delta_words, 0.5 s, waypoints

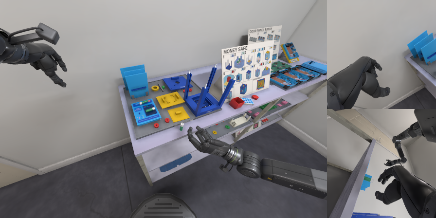R 137 416 265, -40 -3 91, -88 -24 -40, 28, tips 15 25 124, 23 68 125, 6 68 125, -10 41 66, -22 39 60. L -347 198 344, -9 97 25, 33 26 -91, 39, tips 15 -10 125, 15 -84 126, 6 -44 74, -10 -40 66, -22 -39 60. Base. Head 0 38. Camera 472, 0 73 68, 100 0 0

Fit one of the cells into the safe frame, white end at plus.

R left 36 down 31 away 11 tipaway 5 ccw 6 tipright 13 open 2t500498500i500500500m500500500r500500499l500500500 L right 0 tipaway 0 close 1t500500500i500500500m500500500r500500499l500500500 B500500500
